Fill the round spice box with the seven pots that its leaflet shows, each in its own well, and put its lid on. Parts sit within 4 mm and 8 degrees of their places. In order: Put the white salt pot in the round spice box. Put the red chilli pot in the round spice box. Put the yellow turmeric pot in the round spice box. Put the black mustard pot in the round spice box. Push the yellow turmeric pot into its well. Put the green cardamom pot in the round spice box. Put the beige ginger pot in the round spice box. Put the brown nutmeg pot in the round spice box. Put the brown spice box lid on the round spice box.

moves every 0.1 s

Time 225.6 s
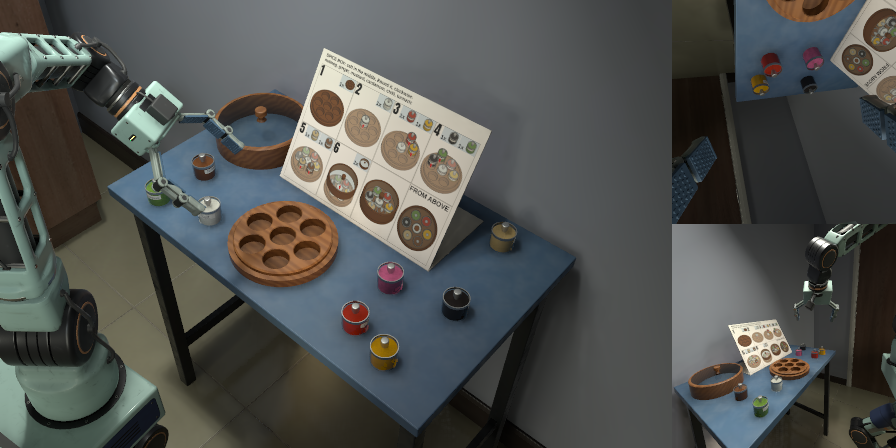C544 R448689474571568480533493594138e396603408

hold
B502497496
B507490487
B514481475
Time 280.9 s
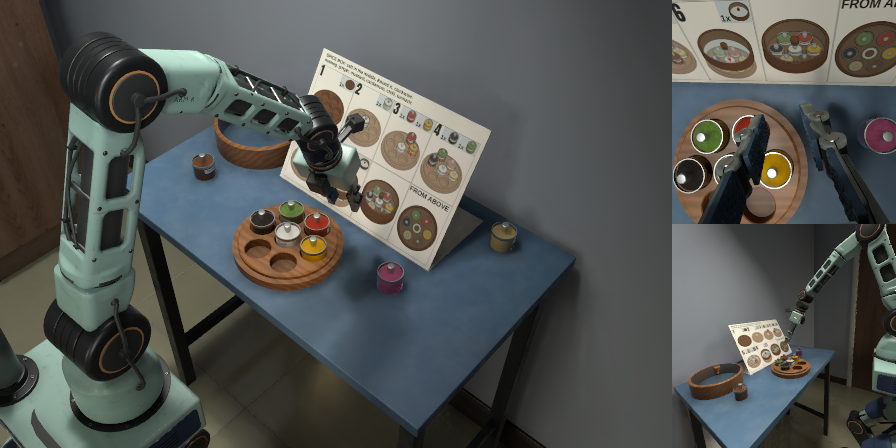C544 R501722496519590538589500455036e433608423

R547489473
R548489475500499499500e516505500
R549491477
R549492480501499500500
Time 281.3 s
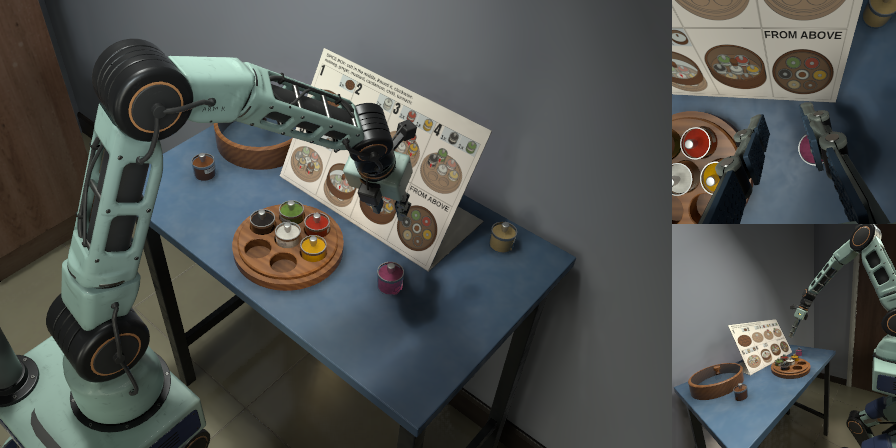C544 R522718486519590539590500457036e441610422

R552492483501499499500
R553494487
R553496493500499499500
R554499498
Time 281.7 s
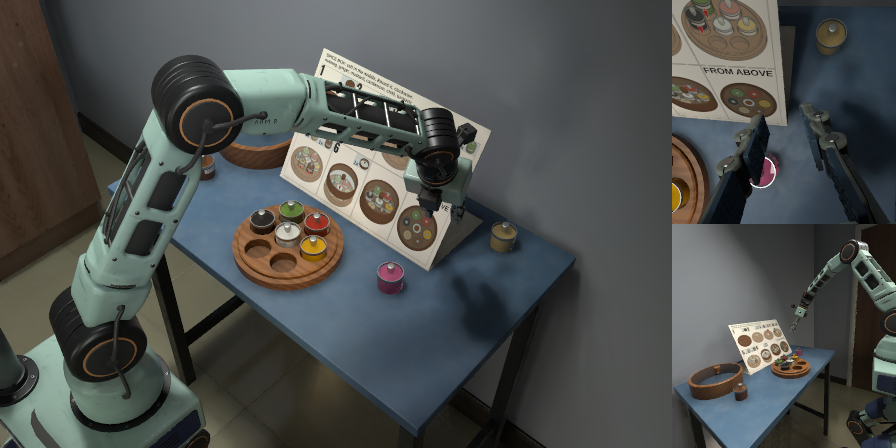C544 R543715481518590540591500458036e455617424

R553503506501499499500
R552507513
R549512521
R544518526501500499500
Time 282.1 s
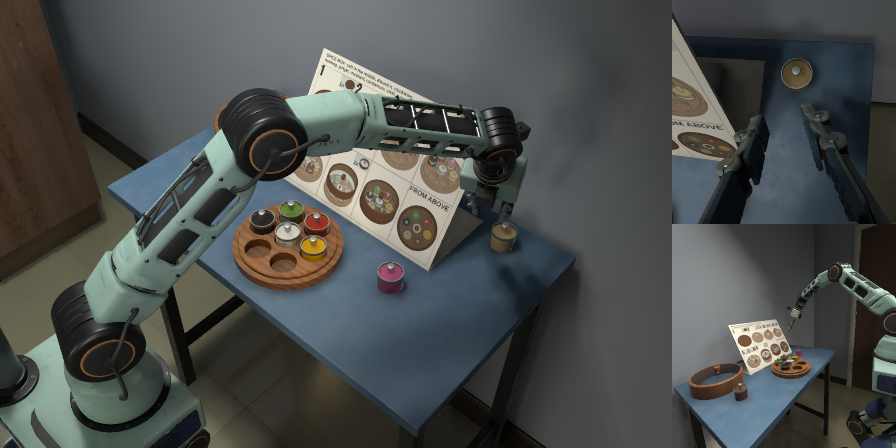C544 R565718485517590540591501459036e473632430

R535526528
R527531526
R517528521
R510523515
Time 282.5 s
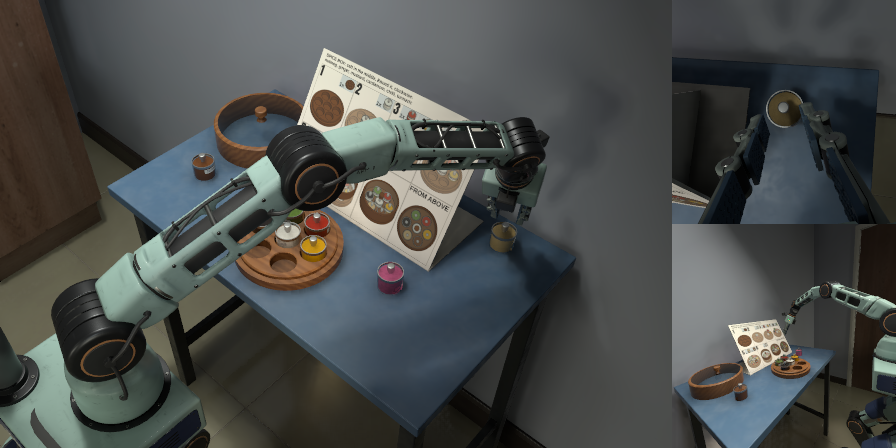C544 R578732496517590541591501460036e485651436

R504512508
hold
hold
hold
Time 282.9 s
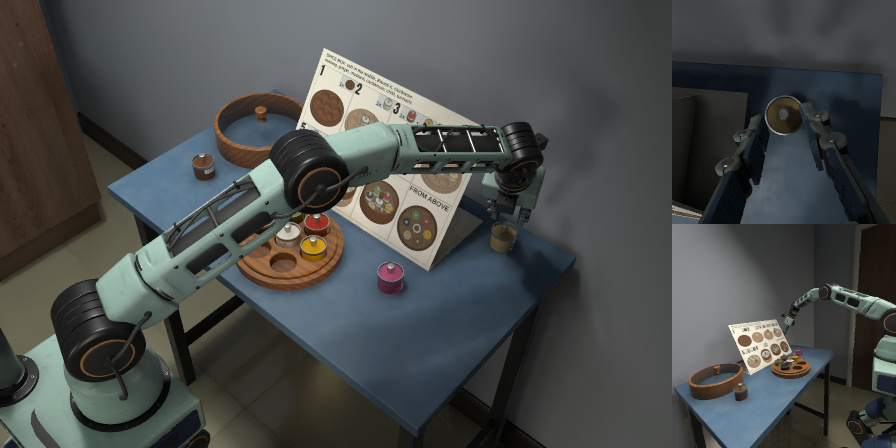C544 R579733497518589541591500459036e486653437

R501509504
R501516506
R501519507
R502514507
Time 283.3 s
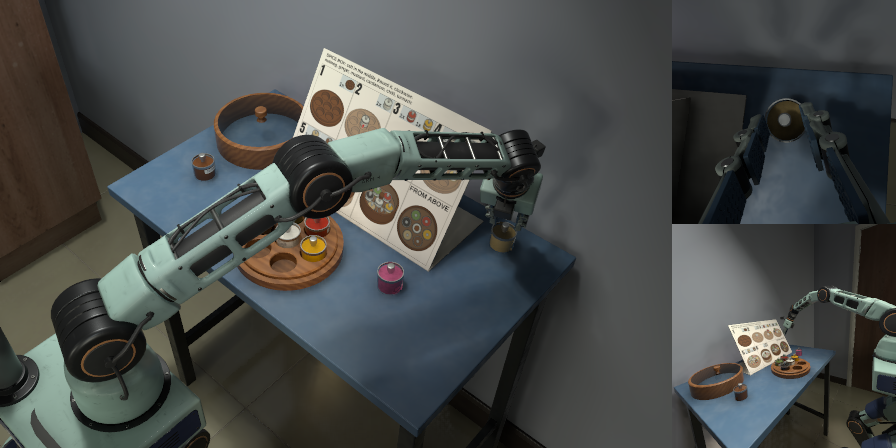C544 R579740500518589541591500459036e487657438

R502512505
R502509504
R501504502
hold
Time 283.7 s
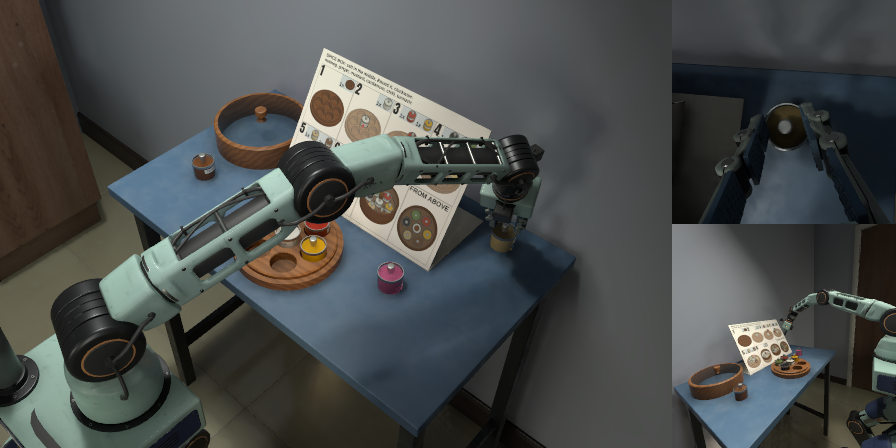C544 R580743501518589541591500459036e488660439

hold
R500500500500499500464
hold
hold
hold
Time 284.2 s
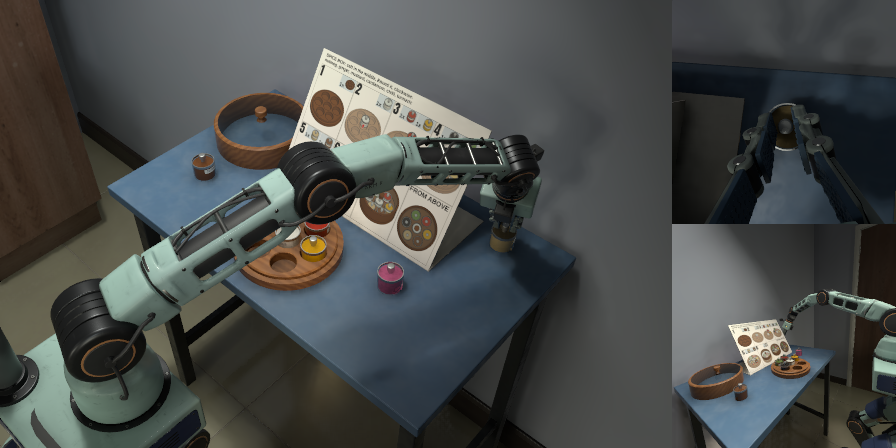C544 R580743502518589541592500460020e488660439

hold
hold
hold
hold
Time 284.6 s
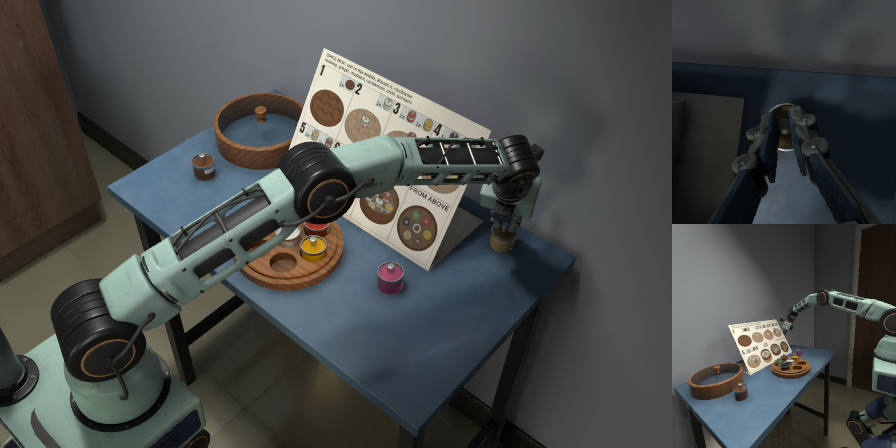C544 R580743502518589541592500460014e488660439

Re497500506
Re495502511
Re494503513
Re494504513
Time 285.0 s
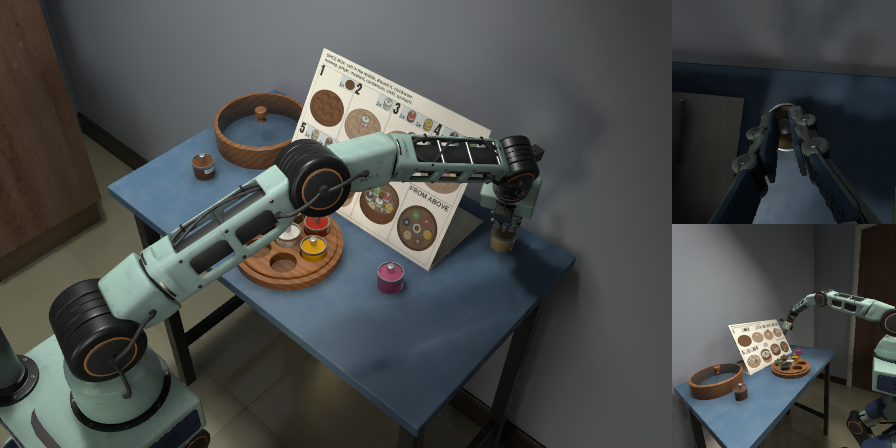C544 R580743501518589541592500460014e487661442

Re494504513
Re494505512
Re494506512
R500498500e494505510
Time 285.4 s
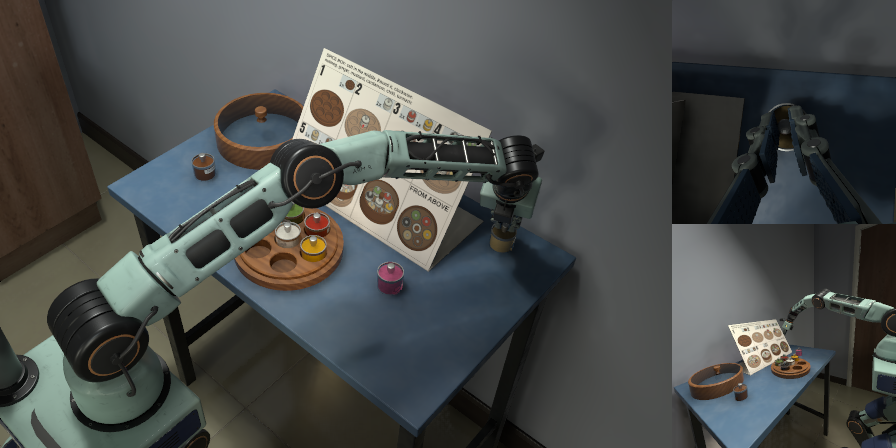C544 R580743501518589541592500460014e484663448

R499490499e494498506
R496481495
R489474487
R482472479
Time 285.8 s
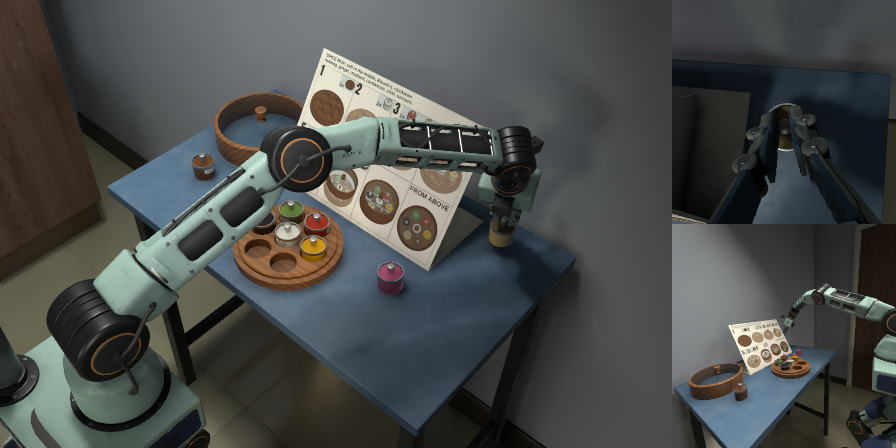C544 R576734497518589541592500460014e481658449

R473473472
R467477468
R463481467
R461485468499500501500e468461490
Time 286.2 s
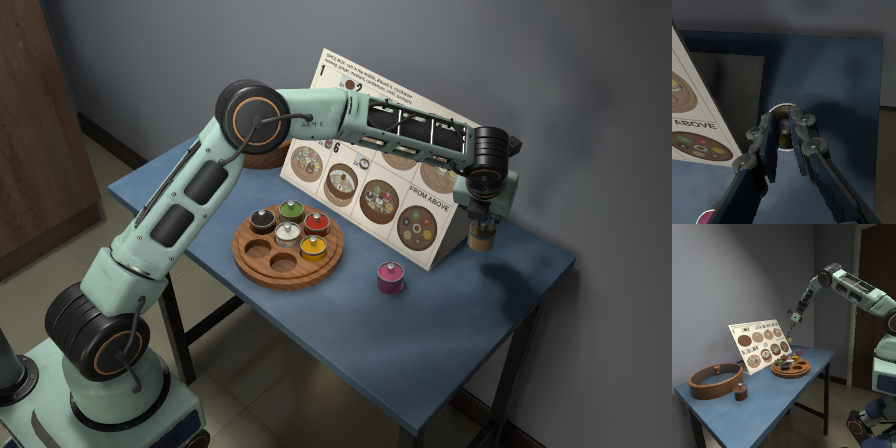C544 R562725484519589542592499460014e468637445

R459488471e467465489
R456489473e466467485
R455491476
R453493478
